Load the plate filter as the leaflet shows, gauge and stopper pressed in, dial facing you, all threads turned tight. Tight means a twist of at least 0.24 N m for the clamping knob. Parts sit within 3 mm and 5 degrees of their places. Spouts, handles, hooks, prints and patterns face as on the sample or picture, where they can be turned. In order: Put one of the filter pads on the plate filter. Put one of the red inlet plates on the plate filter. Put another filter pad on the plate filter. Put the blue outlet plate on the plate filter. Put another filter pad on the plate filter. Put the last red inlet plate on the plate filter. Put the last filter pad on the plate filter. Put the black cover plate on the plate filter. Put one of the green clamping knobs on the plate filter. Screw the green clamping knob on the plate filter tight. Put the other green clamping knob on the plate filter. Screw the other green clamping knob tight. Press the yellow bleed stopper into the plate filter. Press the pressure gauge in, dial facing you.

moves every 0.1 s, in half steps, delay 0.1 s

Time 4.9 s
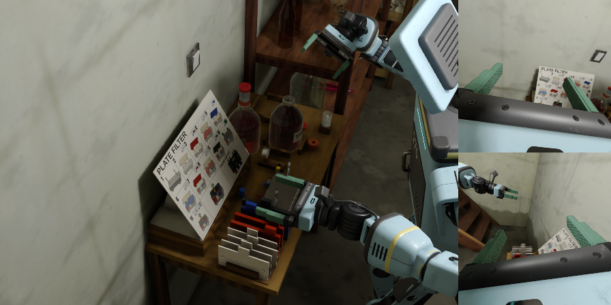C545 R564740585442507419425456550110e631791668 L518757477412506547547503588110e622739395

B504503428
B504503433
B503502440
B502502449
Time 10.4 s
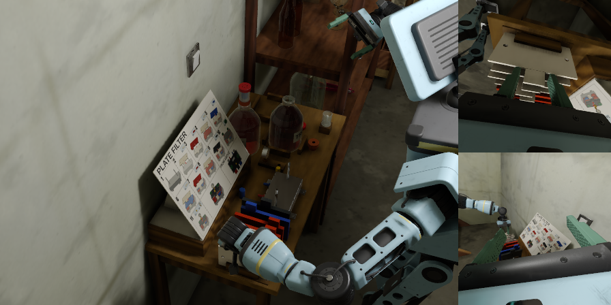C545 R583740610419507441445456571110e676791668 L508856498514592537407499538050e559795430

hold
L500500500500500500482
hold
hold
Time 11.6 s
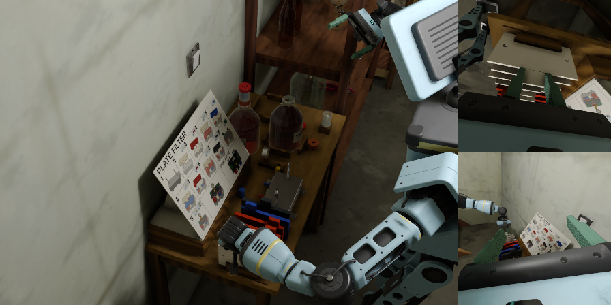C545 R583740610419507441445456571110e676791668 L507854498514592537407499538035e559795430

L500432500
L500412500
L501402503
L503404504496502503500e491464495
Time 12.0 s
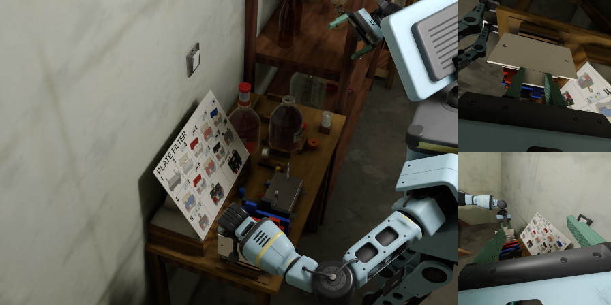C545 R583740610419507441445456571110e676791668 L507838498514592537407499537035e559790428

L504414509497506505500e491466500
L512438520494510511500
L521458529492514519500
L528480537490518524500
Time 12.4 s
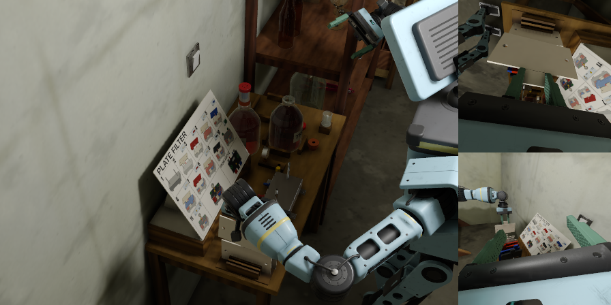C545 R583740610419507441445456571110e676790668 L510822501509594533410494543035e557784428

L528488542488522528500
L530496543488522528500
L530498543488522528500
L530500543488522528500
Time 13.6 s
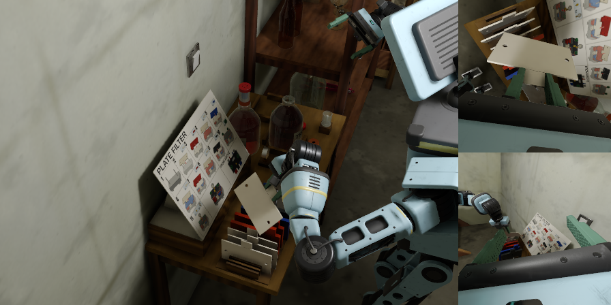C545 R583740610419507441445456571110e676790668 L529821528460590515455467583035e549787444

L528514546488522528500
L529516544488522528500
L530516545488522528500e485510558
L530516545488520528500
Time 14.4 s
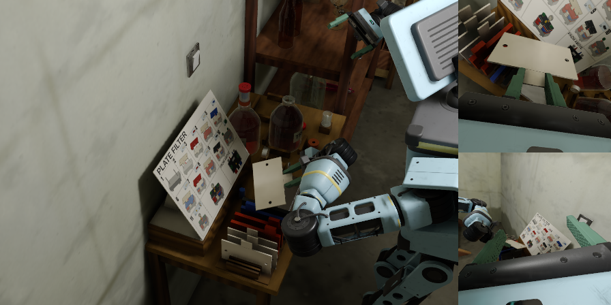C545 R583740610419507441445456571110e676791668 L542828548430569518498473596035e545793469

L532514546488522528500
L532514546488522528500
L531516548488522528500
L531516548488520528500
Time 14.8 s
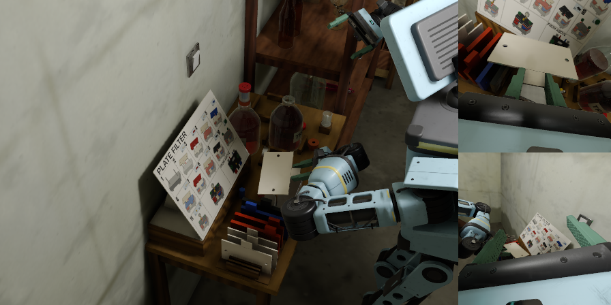C545 R583740610419507441445456571110e676791668 L549831559420555525519484597035e546796483

L530514545489520526500
L527514539491518522500
L522516532492516519500
L513514518494510511500
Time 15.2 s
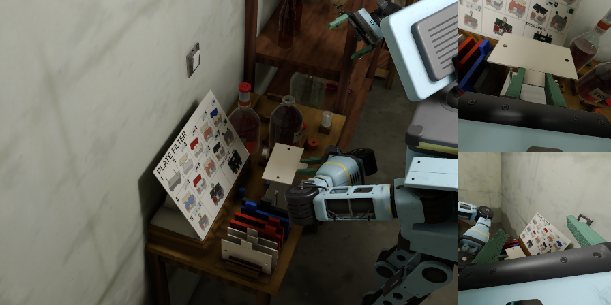C545 R583740610419507441445456571110e676791668 L556834568415541533534497594035e548797496

L507510508
hold
L502502501500500500500
L500500500
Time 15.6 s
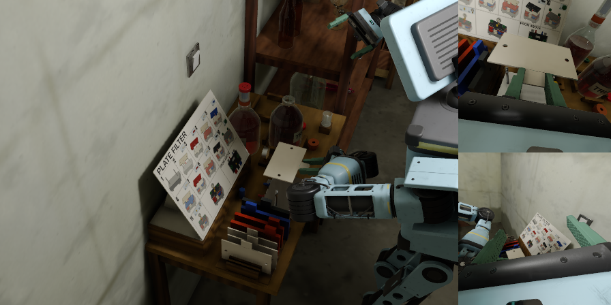C545 R583740610419507441445456571110e676791668 L557836570415539535537500593035e550798499

hold
L500502500
L500512500
L498524499
L498542499
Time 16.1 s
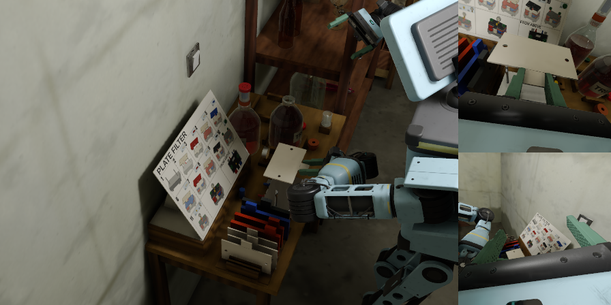C545 R583740610419507441445456571110e676791668 L557838570415539534537500593035e550798499

L496554498
L498548499
R500500500 L498532499
L500518500
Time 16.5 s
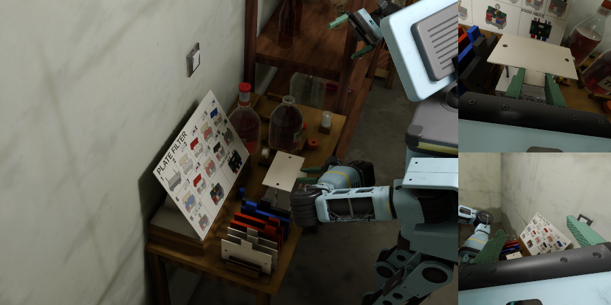C545 R583740610419507441445456571110e676791668 L556848570415539534537500593035e552803498

hold
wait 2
L498502499
L497508501
L497514501
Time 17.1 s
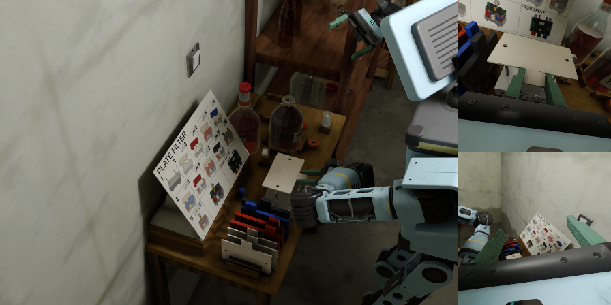C545 R583740610419507441445456571110e676791668 L556850570415539534537500593035e552804498

L499516502e504502505
L500514500e504500505
L500512500
L500510500
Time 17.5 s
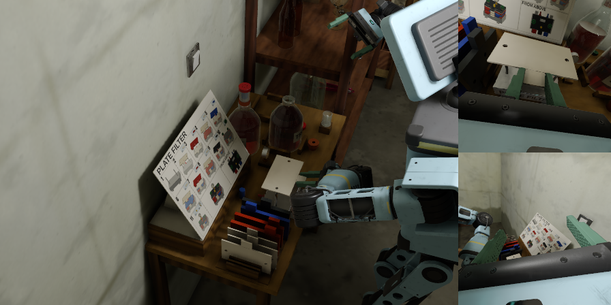C545 R583740610419507441445456571110e676790668 L556853570415539534537500593035e553804499

L500508500500500500500
hold
hold
hold
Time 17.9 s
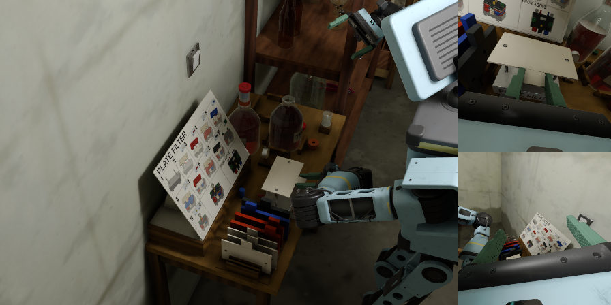C545 R583740610419507441445456571110e676791668 L556854570415539535537499593035e554805499

hold
hold
L500512500496500507500
L502526501494500515500
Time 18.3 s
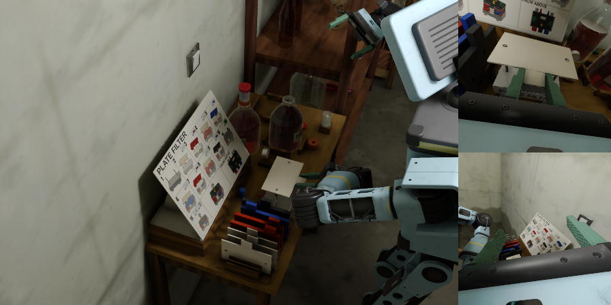C545 R583740610419507441445456571110e676791668 L556854570414538535538500593035e554805499

L502540501
L503544499
L501540498501500498500
L500530500502500496500
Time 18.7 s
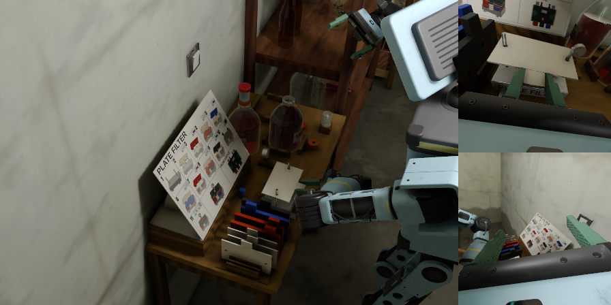C545 R583740610419507441445456571110e676791668 L556863570412534534537504593035e557810501

L500534500502500492500
L498540499503500490500
L498536499504500493500
L500526500502500496500
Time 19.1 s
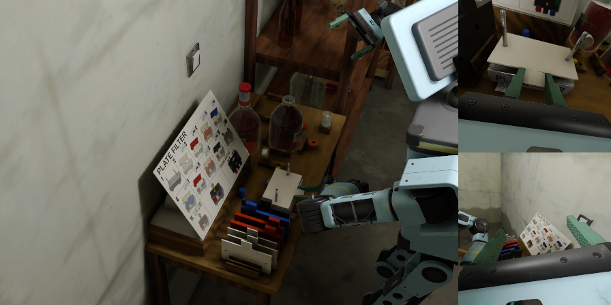C545 R583740610419507441445456571110e676791668 L556871570414538534537501593035e559813500

L500518500501500498500
L500512500501500498510
L500504500500500500505
hold
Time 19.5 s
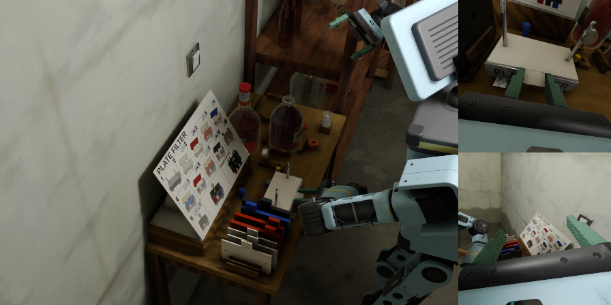C545 R583740610419507441445456571110e676791668 L556874570415539535537499593043e560815499

hold
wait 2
L500492500
L498480499501500498500
L497466494503496495500e482478495
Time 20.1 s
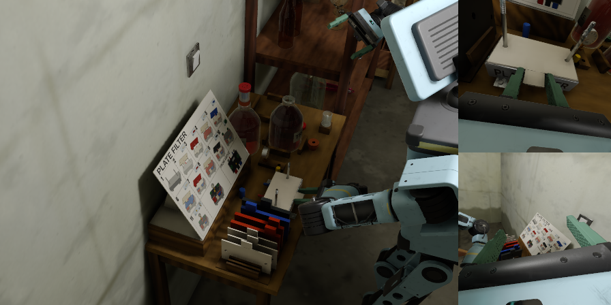C545 R583740610419507441445456571110e676791668 L556874570414539535537499593040e560815499

L493456487503492490500
L487454477507486483500
L483460468509482478510
L480464465511480474500
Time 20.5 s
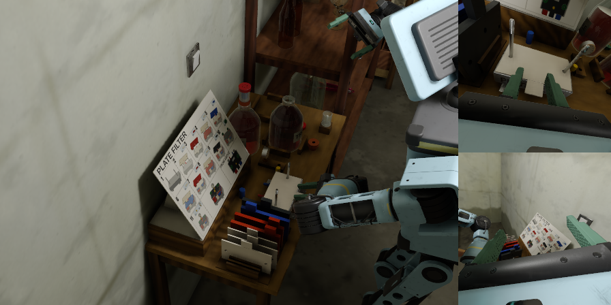C545 R583740610419507441445456571110e676791668 L554865567416545531531494595040e555810496

L481466463512478472500
L481468463512478472500
L481468463512478472500
L481470463512478472500
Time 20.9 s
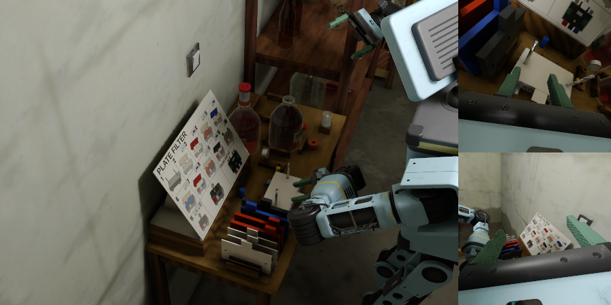C545 R583740610419507441445456571110e676791668 L550857559422559522514481597050e551806485

L480472465512478472500
L482478466512478472500
L483484464512478472500
L483492464513478471500
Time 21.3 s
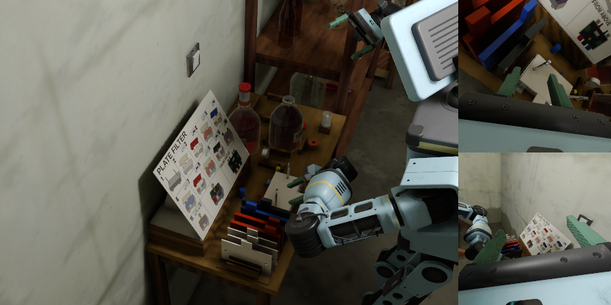C545 R583740610419507441445456571110e676791668 L546851551433573517492471595050e549803473

L483494464513478471500
L485494465512478472500
L484494467512478472500
L484494467512478472500
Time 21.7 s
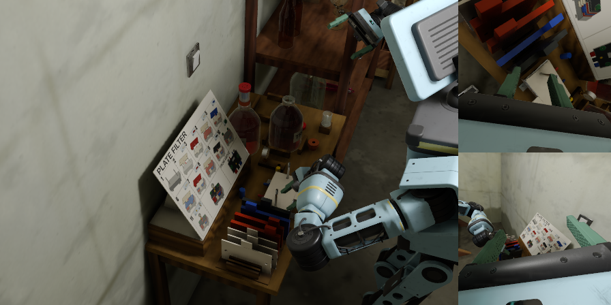C545 R583740610419507441445456571110e676791668 L542849543448584514470466589050e549801462

L485494465512478472500
L485492465512478472500
L484492467512478472500
L483492468512478472500
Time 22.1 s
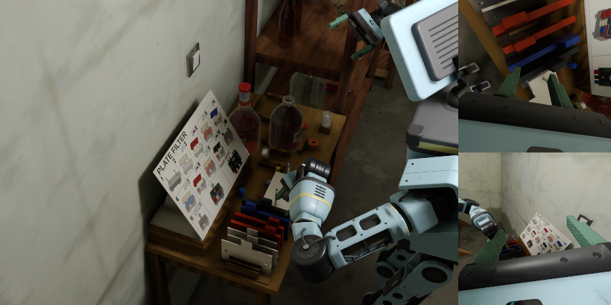C545 R583740610419507441445456571110e676791668 L539848536465592515449467579050e550798451

L483494468513480471500
L484496467513480471500
L485496468512478472500e511480461
L484496469512478472500
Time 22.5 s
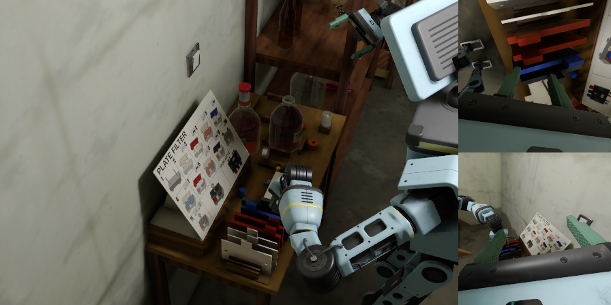C545 R583740610419507441445456571110e676791668 L535846529483597520430474567050e553795441

L483498468512478472500
L484500467512478472500
L484498469512478472500
L484496471512480472500
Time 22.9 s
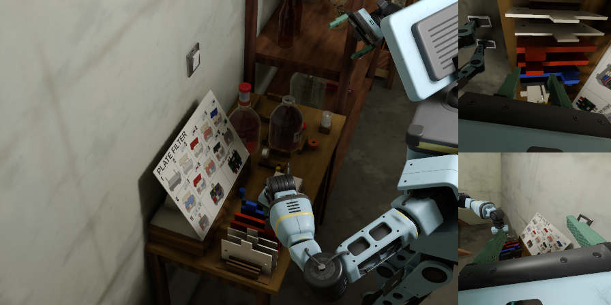C545 R583740610419507441445456571110e676791668 L531846522499596527416485552050e556792434

L485496472511482474500
L488496480508486481500
L493498487504490488500
L498500495503496495500
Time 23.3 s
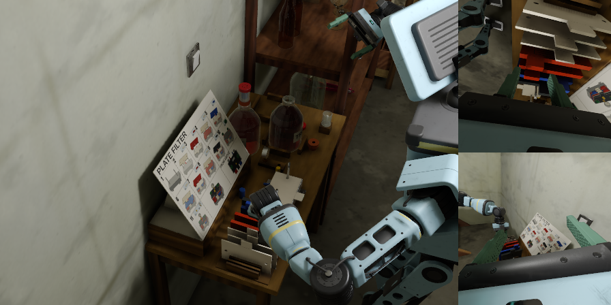C545 R583740610419507441445456571110e676791668 L528845516513593535408498539050e558791429

hold
hold
hold
L503512504
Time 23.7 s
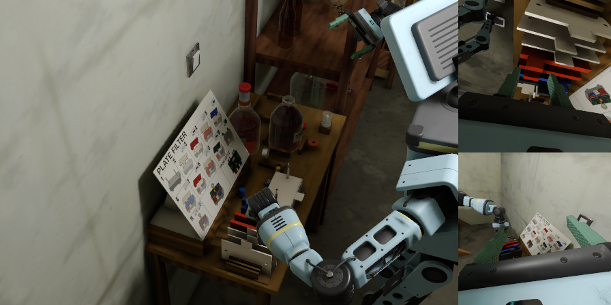C545 R583740610419507441445456571110e676791668 L528845515514592537407500537050e559791429

L505528507497500501500
L505540512
L504544513499500502500
L503538508
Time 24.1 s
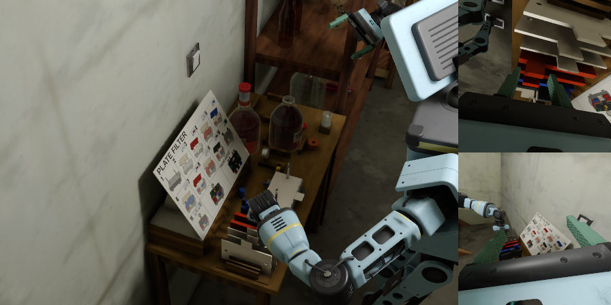C545 R583740610419507441445456571110e676791668 L529851517514592536407500537050e558793430

L501522503
L502510501
hold
hold
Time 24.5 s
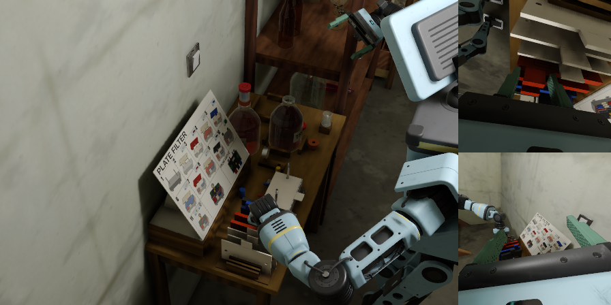C545 R583740610419507441445456571110e676791668 L529856518514592536407499537050e559796431

L500500500500500500479
hold
hold
hold
hold
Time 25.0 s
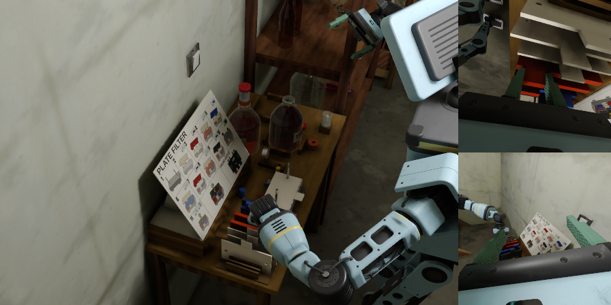C545 R583740610419507441445456571110e676791668 L529856518514592536407499537035e559796431

hold
L500492500499500502490
L500478500
L500452500500500500500
L500430500
L497412501
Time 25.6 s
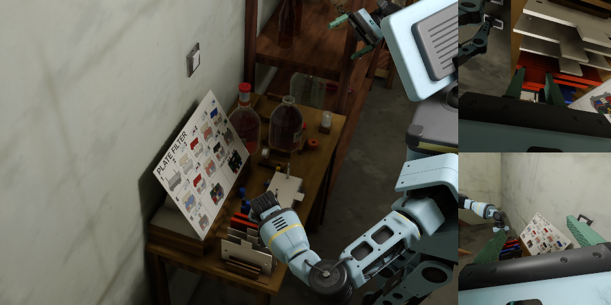C545 R583740610419507441445456571110e676791668 L529851518513593535407499537035e558794431

L500404500
L501404503499502502500e489464499
L502418505497504505500e487468504
L506440510495510513500
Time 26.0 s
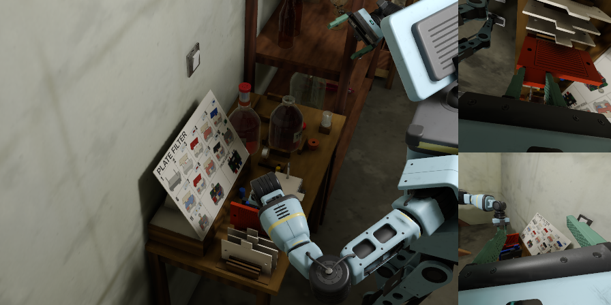C545 R583740610419507441445456571110e676791668 L529831518513593535407498538035e556787430

L510468516492516519500
L511484522490520524500
L511496522489520526500
L513500523488522528500
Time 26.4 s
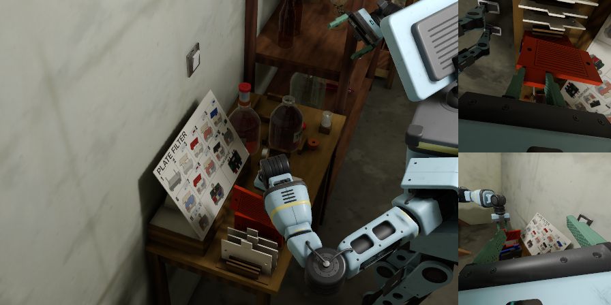C545 R583740610419507441445456571110e676791668 L531822521503596529413489548035e553784434

L513498523488522528500
L513500523488522528500
L513502523488522528500
L513502523488522528500
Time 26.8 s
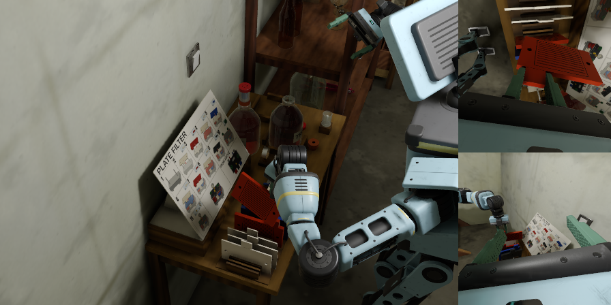C545 R583740610419507441445456571110e676791668 L534822526487597521425477562035e550784440

L513504523488522528500
L512508524488522528500
L512510524488520528500
L512514524490520528500
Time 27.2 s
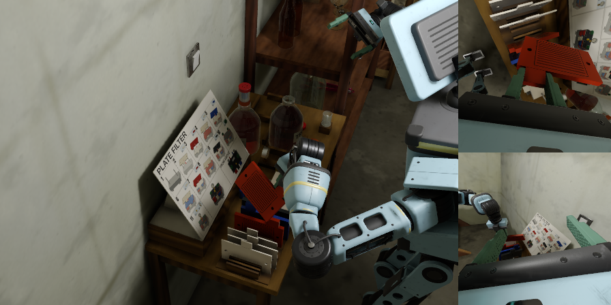C545 R583740610419507441445456571110e676791668 L537823531470594515443469576035e547785447

L512518524490522528500
L513522523488522528500
L515522524488522528500
L514522525488522528500
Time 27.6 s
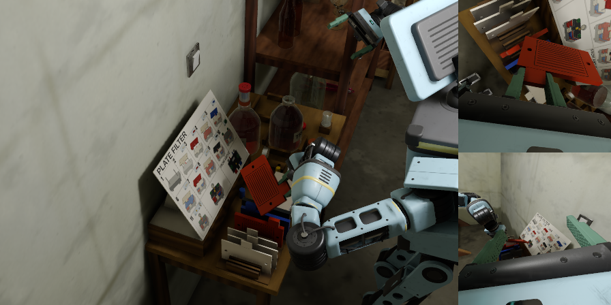C545 R583740610419507441445456571110e676791668 L539827536452587514463466586035e545788455

L513522527488522528500
L514522525488520528500
L514522525488520528500
L514522525488522528500
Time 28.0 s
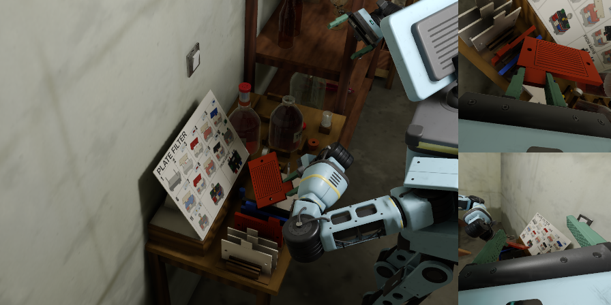C545 R583740610419507441445456571110e676791668 L542832542437576515485469594035e545791463

L513522527488522528500
L513522527488522528500
L516524526488522528500e502506544
L516528526488522528500
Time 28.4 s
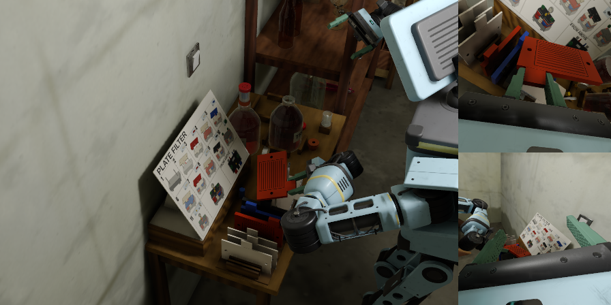C545 R583740610419507441445456571110e676791668 L545837548425563520506477597035e545794472

L515528528488520528500
L517530527488520528500
L517528527489522526500
L513526523491518522500
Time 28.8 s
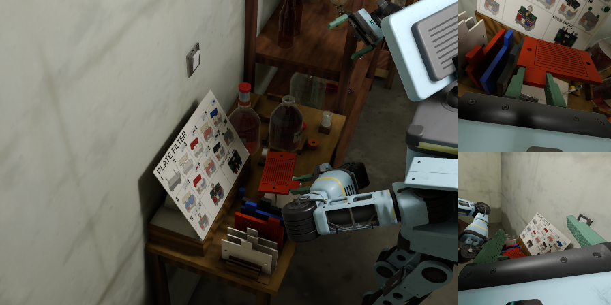C545 R583740610419507441445456571110e676791668 L549843554417548527525489596035e546796482

L510524519493514517500
L508518511494508511500
L503512504497504505500
hold
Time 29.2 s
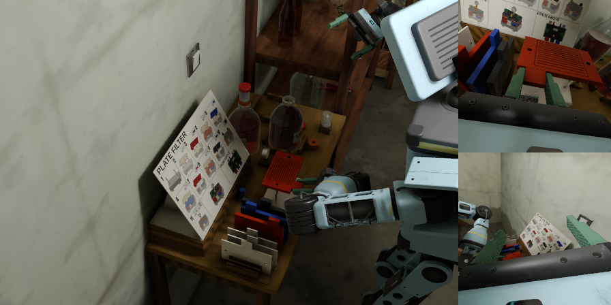C545 R583740610419507441445456571110e676791668 L551848558414539534537499593035e548799488

L500502500
hold
hold
L500502500
L500508500
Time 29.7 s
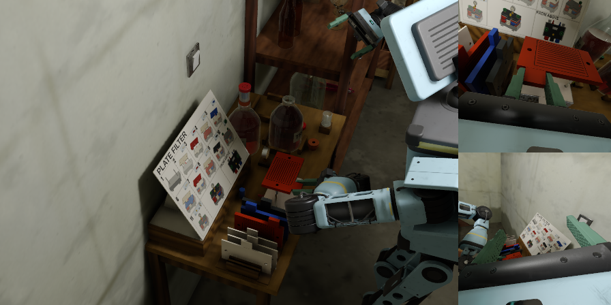C545 R583740610419507441445456571110e676791668 L551849558414539534537500593035e548799489

L499512502
L501514503
L500514500
L501512498
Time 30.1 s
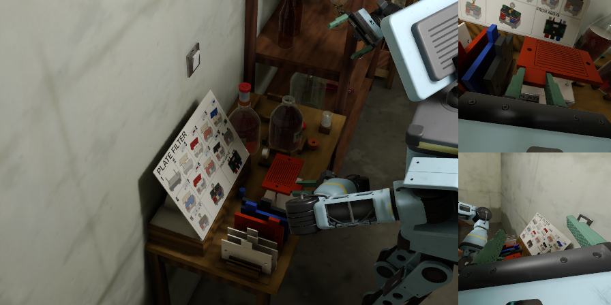C545 R583740610419507441445456571110e676791668 L551852558414539534537500593035e549800489

L500508500
hold
hold
L500500500
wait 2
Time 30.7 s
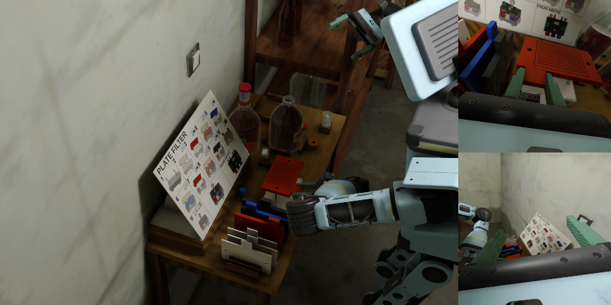C545 R583740610419507441445456571110e676791668 L551853558414539534537500593035e549801489

L501512498504500502500
L502524496507500504500
L502538496
L501544498
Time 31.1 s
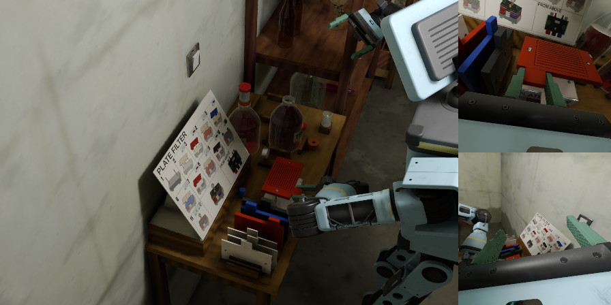C545 R583740610419507441445456571110e676791668 L552857558414536536538497593035e550803489

L500544500e518536491
L500540500496498498500e516532490
L500540500496500498500
L499540502495500497500
